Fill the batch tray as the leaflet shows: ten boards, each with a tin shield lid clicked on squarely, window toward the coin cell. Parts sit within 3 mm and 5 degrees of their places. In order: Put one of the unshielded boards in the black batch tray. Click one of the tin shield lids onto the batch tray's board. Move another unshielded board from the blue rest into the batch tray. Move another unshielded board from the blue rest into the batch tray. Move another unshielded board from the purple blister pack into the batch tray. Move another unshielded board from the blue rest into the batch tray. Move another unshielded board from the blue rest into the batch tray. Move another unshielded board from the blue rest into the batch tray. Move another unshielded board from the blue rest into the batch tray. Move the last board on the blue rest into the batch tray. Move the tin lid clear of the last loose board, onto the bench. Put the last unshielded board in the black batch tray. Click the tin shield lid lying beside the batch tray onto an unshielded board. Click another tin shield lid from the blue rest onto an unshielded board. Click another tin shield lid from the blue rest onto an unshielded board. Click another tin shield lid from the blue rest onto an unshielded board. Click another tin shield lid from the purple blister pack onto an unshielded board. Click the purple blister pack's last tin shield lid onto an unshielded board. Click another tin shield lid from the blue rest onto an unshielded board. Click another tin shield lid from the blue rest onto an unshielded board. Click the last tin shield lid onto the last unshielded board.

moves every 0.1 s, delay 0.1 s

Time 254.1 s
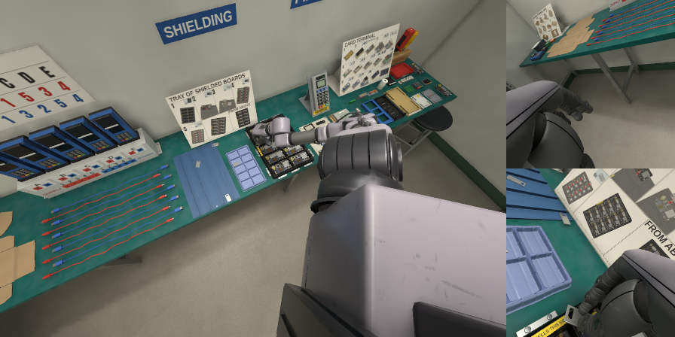C566 R509712387500600500416500555000t514538624i521553625m505545564r488542557l473539553e587618338 L448675157500600500597500476096t515512623i526395624m505394625r484394622l460398603e542617109 E424566

R500500501
R501500503500504500500
R502500506500508500500
R503501507500510500500
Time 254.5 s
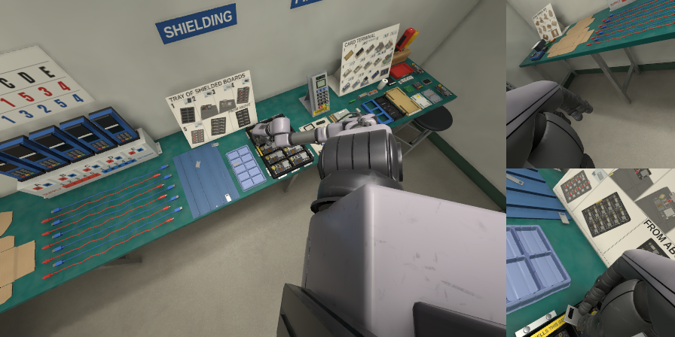C566 R510712388500600500419500558000t514538624i521553625m505545564r488542557l473539553e587618338 L448675157500600500597500476096t515512623i526395624m505394625r484394622l460398603e542617109 E424566

R503501507500510500500
R503501507500509500500
R504501507500509500500
R504501507500510500500
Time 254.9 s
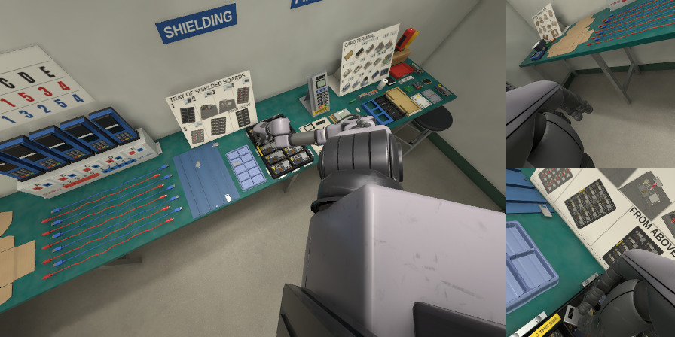C566 R511712391500600499428500569000t514538624i521553625m505545564r488542557l473539553e586620337 L448675157500600500597500476096t515512623i526395624m505394625r484394622l460398603e542617109 E424566

R503501507501510500500
R503501507501510500500
R503501507500510500500
R503501508500510500500
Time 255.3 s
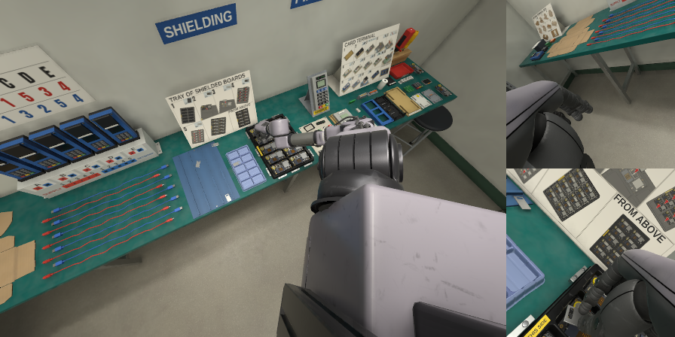C566 R512713394500600500439500579000t514538624i521553625m505545564r488542557l473539553e585621336 L448675157500600500597500476096t515512623i526395624m505394625r484394622l460398603e542617109 E424566

R503501507500509500500
R503501507500509500500
R503501507500510500500
R503501507500510500500
